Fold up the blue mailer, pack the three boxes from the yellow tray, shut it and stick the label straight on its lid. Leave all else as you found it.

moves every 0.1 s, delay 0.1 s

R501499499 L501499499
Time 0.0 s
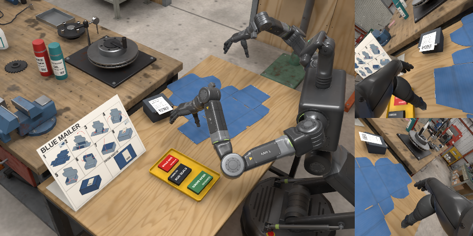C543 R579770661500600500407500536096t515488623i521606624m504606625r487607622l472604602e659761688 L511794558500600500593500464096t515512623i521394624m504394625r487393622l472396602e554783482

R501495499 L501495499
R502488499e500493498 L501488499e503497505
R502479499501500501500e501485497 L502479499501500501500e507491508
R502473498e502478496 L502472499e508485509
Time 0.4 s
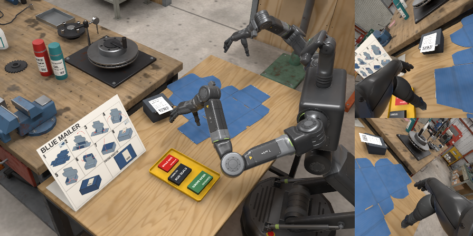C543 R579766661500600500407500536096t515488623i521606624m504606625r487607622l472604602e659760688 L511791558500600500593500464096t515512623i521394624m504394625r487393622l472396602e554782483

R502472498e499477496 L502472498e507483509
R501475499e499479496 L500475499e506482508
R499478500e501480497 L500479500e506482506
R499480499e502480497 L500481500e506483506
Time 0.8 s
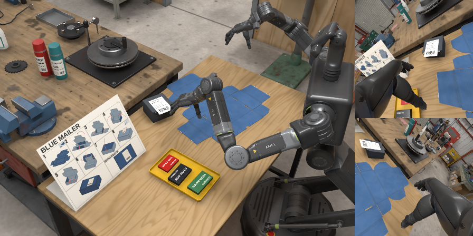C543 R579755661499600501407499536096t515488623i521606624m504606625r487607622l472604602e659751687 L511779558500600501593501464096t515512623i521394624m504394625r487393622l472396602e557775487

R500480499e502479497 L500480499e506484506
R501480499e502480497 L500481499e506484506
R500483499500500500500e503481497 L501484499499500500500e507486507
R500489499e504484498 L500489499e508490506
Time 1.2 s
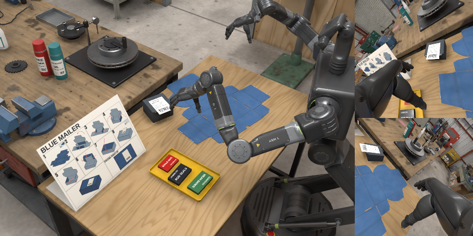C543 R579747661499600500407499536096t515488623i521606624m504606625r487607622l472604602e660742685 L511772558500600500593500464096t515512623i521394624m504394625r487393622l472396602e560768489

R500496500 L500496499e505498505
hold
hold
R500496499500500500500 L500497499
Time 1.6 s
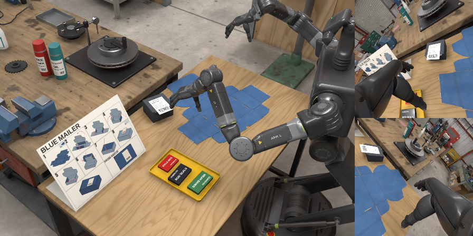C543 R579747661500600500407500536096t515488623i521606624m504606625r487607622l472604602e661739685 L511771558500600500593500464096t515512623i521394624m504394625r487393622l472396602e562767491

R501497498
hold
B496502495
B487508484
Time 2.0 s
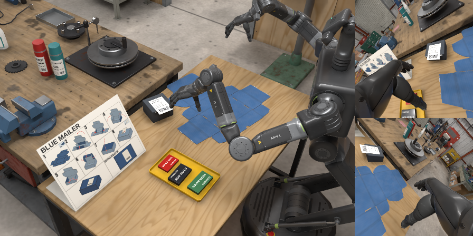C543 R579746661500600500407500536096t515488623i521606624m504606625r487607622l472604602e661739685 L511771558500600500593500464096t515512623i521394624m504394625r487393622l472396602e562767491

R503497498500500500500 B475516470
R505495495 L504496495501500500500 B464523456
B456528446
B450532440
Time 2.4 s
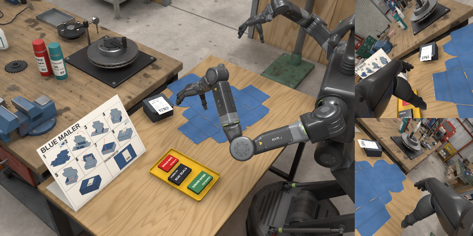C543 R599746658500600500411500545096t515488623i521606624m504606625r487607622l472604602e679738675 L521770562500600500589500455096t515512623i521394624m504394625r487393622l472396602e564767489

B449533437
L498501501 B450533437
B453531441
B459526449
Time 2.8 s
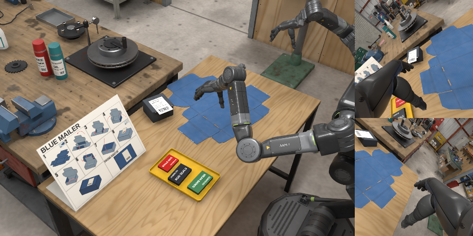C543 R635746646500600500421500561096t515488623i521606624m504606625r487607622l472604602e716738649 L540770567500600500579500439096t515512623i521394624m504394625r487393622l472396602e569767488

B467520460
B478514473
B490507487
hold
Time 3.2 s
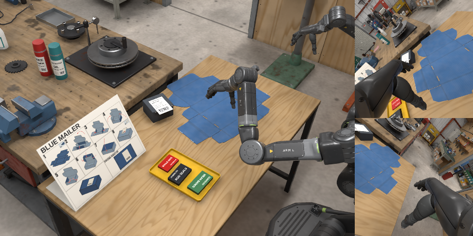C543 R655745635500600500428499569096t515488623i521606624m504606625r487607622l472604602e738739627 L552770567500600500572501431096t515512623i521394624m504394625r487393622l472396602e572767486

hold
hold
hold
hold
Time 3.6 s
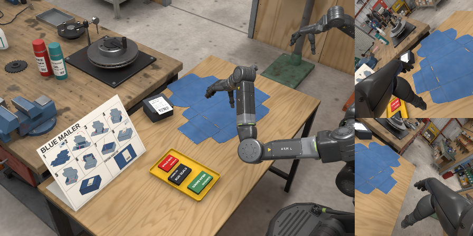C543 R654746637500600500428500569096t515488623i521606624m504606625r487607622l472604602e738739626 L551771569500600500572500431096t515512623i521394624m504394625r487393622l472396602e572767486

hold
hold
hold
hold
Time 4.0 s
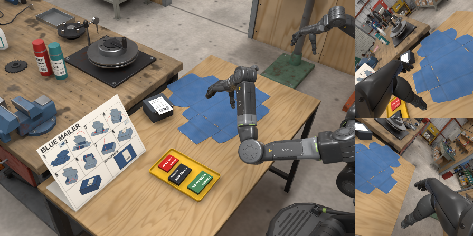C543 R654746636500600500428500569096t515488623i521606624m504606625r487607622l472604602e739738626 L551770568500600500572500431096t515512623i521394624m504394625r487393622l472396602e572767486

hold
hold
R498499497499500501500 L500499498
R494502495496501502500
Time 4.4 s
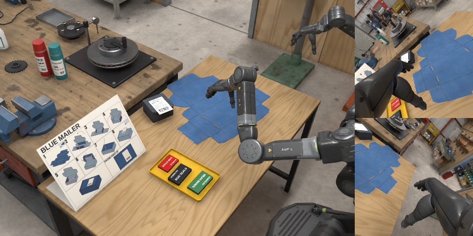C543 R654746636500600500428500569096t515488623i521606624m504606625r487607622l472604602e739738626 L551770568500600500572500431096t515512623i521394624m504394625r487393622l472396602e572767486

R489505493492501504500
R484506490488502506500
R480507486484503508500e494506501
R475509482480504510500e494507500
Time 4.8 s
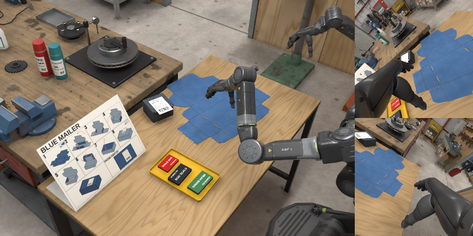C543 R648748633493599486429505571096t515488623i521606624m504606625r487607622l472604602e737740627 L551771568500600500572500431096t515512623i521394624m504394625r487393622l472396602e572767486

R472509479476506511500e492509500
R469508477471508511500e490512500
R466507476466510511500e488515500
R463503476462512512500e487517499
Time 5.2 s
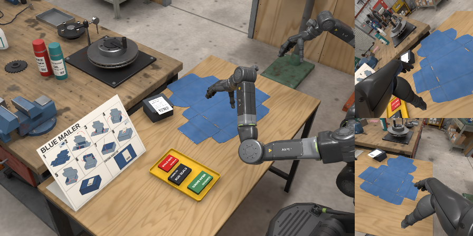C543 R635752623476585453434521572096t515488623i521606624m504606625r487607622l472604602e733744627 L551771568500600500572500431096t515512623i521394624m504394625r487393622l472396602e572767486

R461501477456515511500e487519498
R461498482452517509500e487521497
R461496488447519507500e486522496
R461495496442521505500e487524495
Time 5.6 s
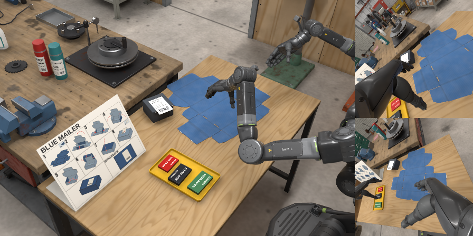C543 R617751614451536421444557560096t515488623i521606624m504606625r487607622l472604602e727751626 L551770568500600500572500431096t515512623i521394624m504394625r487393622l472396602e572767486

R460496505436523503500e486526493
R459499515432523502500e484526492
R458503523432523501500e482524491
R460510529435523500500e481521491
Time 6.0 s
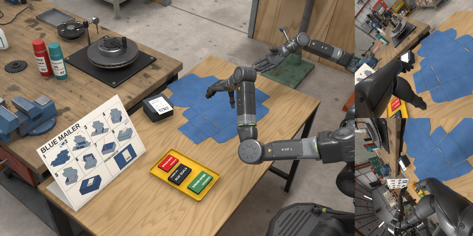C543 R599747619427463443452587505096t515488623i521606624m504606625r487607622l472604602e721762624 L551770568500600500572500431096t515512623i521394624m504394625r487393622l472396602e572767486

R463521534437523499500e481518491
R468536539437525497500e481517490
R473554543436526494500e481517489
R480571541436528492500e481517488
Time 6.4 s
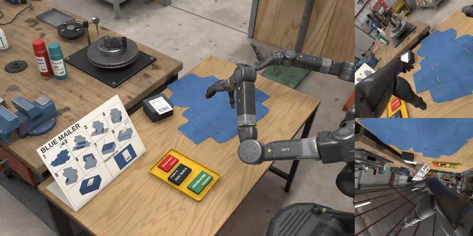C543 R584758638419445519444564448096t515488623i521606624m504606625r487607622l472604602e713770620 L551770568500600500572500431096t515512623i521394624m504394625r487393622l472396602e572767486

R489584535439530490500
R497583528444531490500
R503567523451531491500
R505543519460530492500
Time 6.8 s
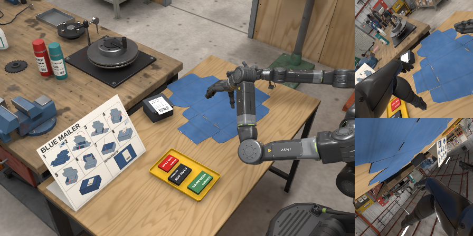C543 R581793655438499579423520440096t515488623i521606624m504606625r487607622l472604602e705776615 L551771568500600500572500431096t515512623i521394624m504394625r487393622l472396602e572767486

R508527515466529491500
R512522509468529491500
R516517507466531494500e480483501
R519511504462534500500e483482502
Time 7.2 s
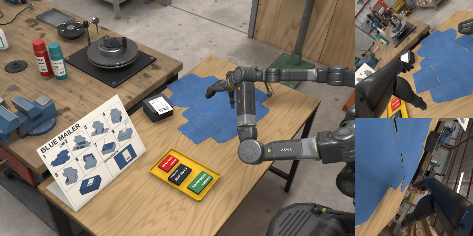C543 R586808661478547585404506472096t515488623i521606624m504606625r487607622l472604602e697772615 L551770568500600500572500431096t515512623i521394624m504394625r487393622l472396602e572767486

R519502503463535505500e488483503
R517498499465534508500e491487502
R514495496469532509500e493488502
R511494493472530508500e493489501
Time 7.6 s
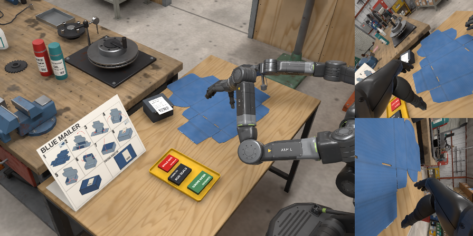C543 R594811660507584553402495521096t515488623i521606624m504606625r487607622l472604602e692765616 L551771568500600500572500431096t515512623i521394624m504394625r487393622l472396602e572767486

R510494492475527506500e493490501
R508492491478524505500e494491501
R507492490480522504500e494491500
R506492491483520503500e495492500
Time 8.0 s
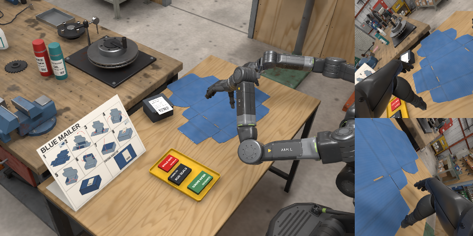C543 R598810655512598516418501557096t515488623i521606624m504606625r487607622l472604602e690761617 L551771568500600500572500431096t515512623i521394624m504394625r487393622l472396602e572767486

R505493492486516502500e495493500
R504494492489513502500e496495501
R502493494491510501500
R503496495494507500500
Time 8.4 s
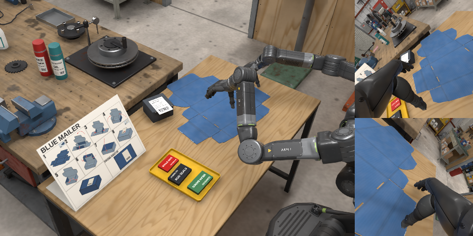C543 R599807651510599495432511573096t515488623i521606624m504606625r487607622l472604602e689758617 L551771568500600500572500431096t515512623i521394624m504394625r487393622l472396602e572767486

R502497497496504500500
hold
hold
hold
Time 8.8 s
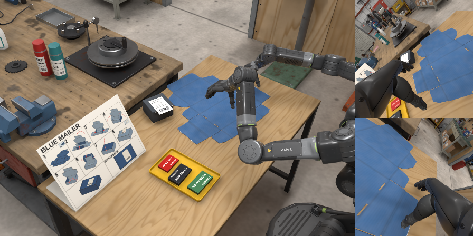C543 R600807650509599489436514576096t515488623i521606624m504606625r487607622l472604602e688758617 L551770568500600500572500431096t515512623i521394624m504394625r487393622l472396602e572767486

hold
R501498499
R502497499
hold
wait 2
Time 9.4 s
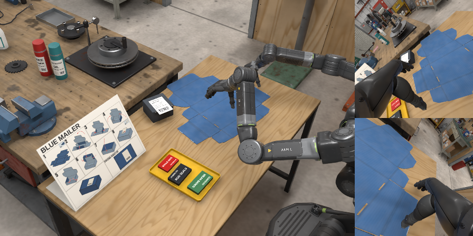C543 R600806650509599489436514576096t515488623i521606624m504606625r487607622l472604602e688758617 L551770568500600500572500431096t515512623i521394624m504394625r487393622l472396602e572767486

L488513505499501499500
L475527510498502498500
L468534512497503497500
R500499499 L468533512498503498500
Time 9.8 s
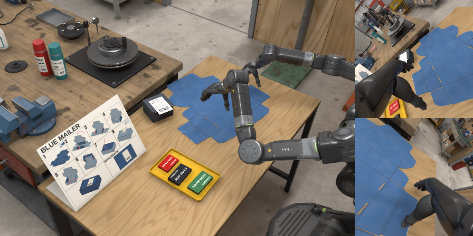C543 R600806650509599489436514576096t515488623i521606624m504606625r487607622l472604602e688758617 L544778570502600498571497429096t515512623i521394624m504394625r487393622l472396602e573767487

L469533512498503498500
R501499499501500501500 L469533512498503498500
L469533512498503498500
L470533512498503498500
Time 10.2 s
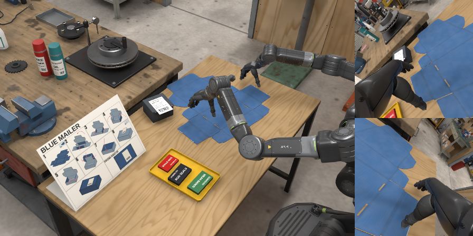C543 R600806650509599490436513576096t515488623i521606624m504606625r487607622l472604602e689758617 L531792576506600493567491426096t515512623i521394624m504394625r487393622l472396602e574767492

L472530511498502499500
L474527511498502499500
L481520508499502499500
L491510504
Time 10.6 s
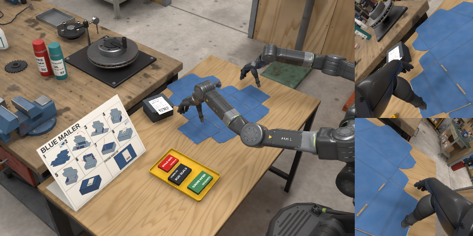C543 R600807650509599490436513576096t515488623i521606624m504606625r487607622l472604602e689758617 L520805580510599489564486425096t515512623i521394624m504394625r487393622l472396602e577761503

hold
R501498498
hold
hold
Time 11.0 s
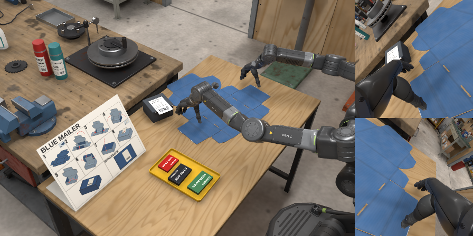C543 R600806650509599490436513576096t515488623i521606624m504606625r487607622l472604602e689758617 L518806581510599490564486424096t515512623i521394624m504394625r487393622l472396602e578758507

hold
L502498499
L502497498
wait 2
L502499499
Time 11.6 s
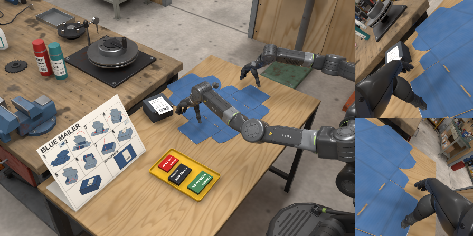C543 R600806650509599490436513576096t515488623i521606624m504606625r487607622l472604602e689758617 L518806581509599490564486424096t515512623i521394624m504394625r487393622l472396602e578759506

hold
R501500499 L502500499
R501509498 L502509500
R501521497 L503520500
R502527497 L504527500
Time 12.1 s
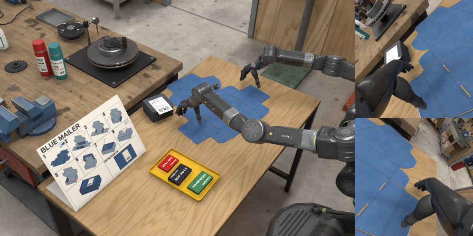C543 R600809650509599490436513576096t515488623i521606624m504606625r487607622l472604602e689759617 L519809581509599490564486424096t515512623i521394624m504394625r487393622l472396602e578759506

R502525498 L504525500
R501521499 L503520500
R501515499 L502515499
R501508499 L501509499
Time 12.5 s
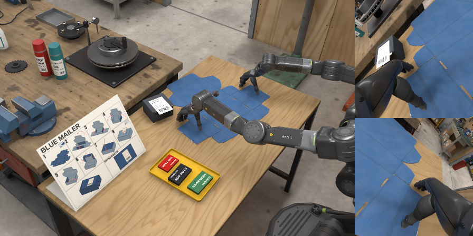C543 R600820649509599490436514576096t515488623i521606624m504606625r487607622l472604602e689764615 L519819581510599490564486424096t515512623i521394624m504394625r487393622l472396602e580762508

hold
hold
hold
R505502495 L510501498
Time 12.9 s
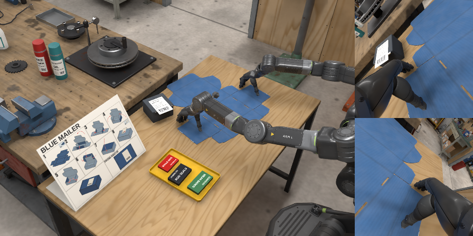C543 R600820649508599491436512576096t515488623i521606624m504606625r487607622l472604602e689765615 L519820582509599490564487424096t515512623i521394624m504395625r487393622l472396602e581762509

R509502490 L518501496m500498500
R512502488 L520501492
R513502489499499499500e512500505 L517501489499499499500
R514502489m500495502 L517501486m501502501
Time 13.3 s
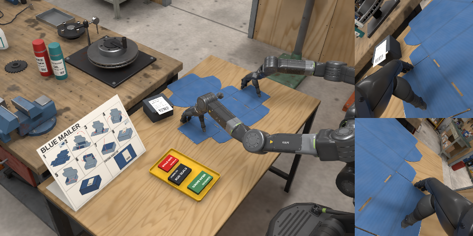C543 R603820646508599491436512576096t515488623i521606624m504610624r487607622l472604602e692766616 L525820580508599491564488424096t515512623i521393624m504391625r487393622l472396602e580769502

R516501488498499499500m500494502 L519501484499498499500m501503501
R519502485498498499500m500494502 L522501480m501504501e497516471
R521502484m500493502 L524501478499498499500m500505501
R523502482499498498500 L527501476499498499500i500501500
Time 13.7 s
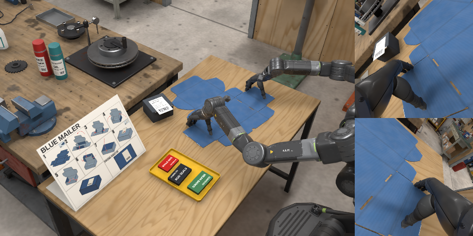C543 R609820641507599491434511574096t515488623i521606624m504609625r487607622l472604602e700766618 L532820574508599491566488426096t515512623i521394624m504391625r487393622l472396602e579777491

R525502480498498498500i500499500m500493501 L529501474499498498500m500505501
R527503479498498498500m500494501 L531501473499498498500
R527503479498497498500m500494501 L532501472498497499500
R528503478499497498500 L534501471498497499500
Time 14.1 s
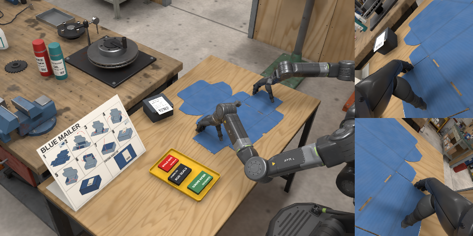C543 R618820634508599492432511572096t515488623i521605624m504607625r487607622l472604602e710768620 L544820564509599492568488428096t515512623i521395624m504393625r487393622l472396602e580783478

R529503477498498499500 L534501470499497499500
R530503476498498498500m500494501e526498503 L535501469499497498500m500503501
R530503476498497498500 L536502469
R530503476498497498500 L535502469498498498500
